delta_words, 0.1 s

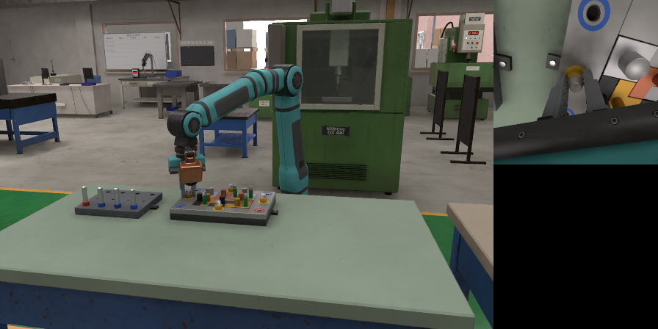R -192 429 1273, 1 100 -1, 96 0 27, 21. Camera 1331, 0 26 97, 100 1 0

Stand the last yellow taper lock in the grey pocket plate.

R right 0 tipaway 0 open 10
